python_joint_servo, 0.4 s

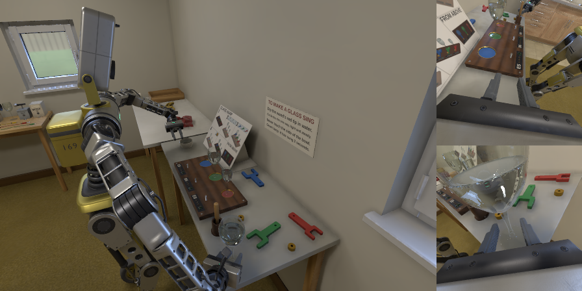R joints 53 75 -122 54 35 70 -144, 370 -496 55, 65 65 -39, 71 -71 0, 45. L joints 69 71 -102 69 -21 76 -120, 401 345 131, 1 -87 -50, -100 -1 0, 35. Torso joints 463. Base. Camera 154 -980 746, 32 83 -46, 92 -38 -5
right.servo_j([0.928, 1.300, -2.130, 0.951, 0.616, 1.222, -2.516])
right.gripper.move(0.045)
left.servo_j([1.196, 1.234, -1.782, 1.210, -0.373, 1.319, -2.095])
left.gripper.move(0.035)
torso.move(0.463)
base.move(0.000, 0.000, 0.000)

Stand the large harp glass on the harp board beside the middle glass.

right.servo_j([0.930, 1.284, -2.122, 0.962, 0.620, 1.193, -2.521])
